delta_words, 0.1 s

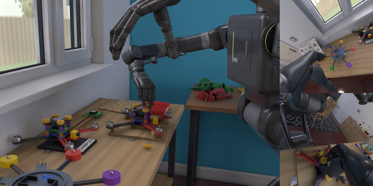R 36 328 1177, 1 100 0, 50 0 -87, 15, tips 14 26 124, 15 69 125, 6 43 74, -10 40 66, -21 39 60. L 12 58 595, 0 100 0, 100 0 8, 96, tips 15 12 123, 21 -106 124, 4 -106 125, -13 -107 122, -28 -104 102. Camera 1194, 0 23 97, 100 -2 0

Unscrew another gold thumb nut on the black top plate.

R right 9 up 1 near 1 tipaway 0 close 1t501500500i500500500m500500500r500500499l499500499 L right 2 up 1 tipaway 0
